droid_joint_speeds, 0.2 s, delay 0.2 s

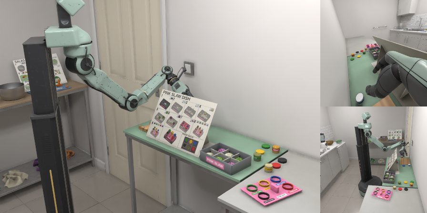R joints -35 40 76 -59 -108 123, 724 196 180, 63 -15 -76, -16 -99 6, 30, tips 19 22 149, 19 91 150, 8 52 89, -13 49 80. Torso joints 642. Base. Camera 219 -1857 891, 13 93 -33, 99 -15 -4

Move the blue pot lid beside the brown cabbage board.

[0.02, 0.09, -0.79, 0.20, 0.02, 0.99, 0.74, 0.000, 0.000, 0.000, 0.000, 0.000, 0.000, 0.000, 0.000, 0.000, 0.000, 0.000, 0.000, 0.000, 0.000, 0.000, 0.00]
